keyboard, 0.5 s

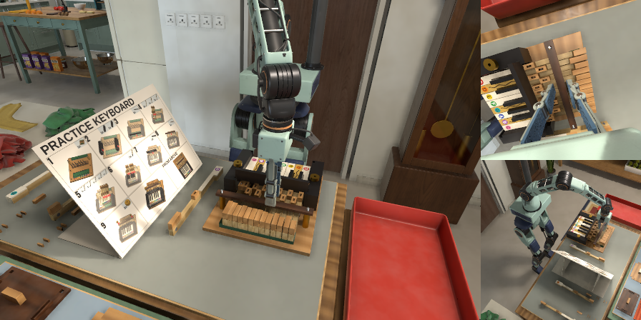R 81 471 591, 1 100 -1, -31 0 -95, 30. Base. Camera 579, 0 54 84, 100 0 0

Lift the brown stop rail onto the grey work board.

> f14
